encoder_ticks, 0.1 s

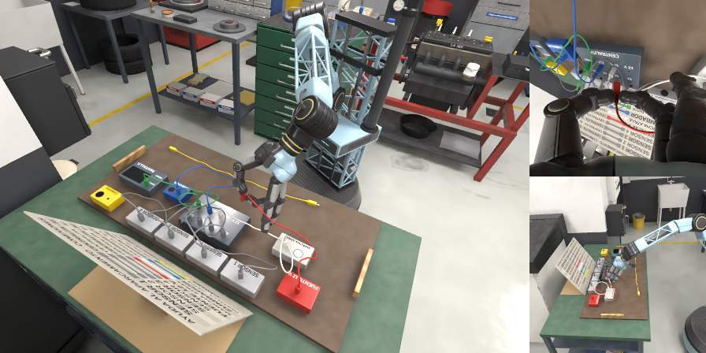R joints -17 34 36 77 -61 63 -41, 804 435 129, 63 -14 -77, -22 91 -35, 5, tips 0 -16 158, 30 94 176, 0 12 160, -30 102 174. Torso joints 240. Base. Camera 1082 889 704, -44 -58 -68, -83 56 5
1856,2440,2463,2927,1348,2770,1580,5,0,-16,158,30,94,176,0,12,160,-30,102,174,240,0,0,2048

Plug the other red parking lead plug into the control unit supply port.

1861,2439,2439,2943,1339,2683,1750,0,0,-2,149,30,94,177,0,-12,144,-30,107,170,240,0,0,2048
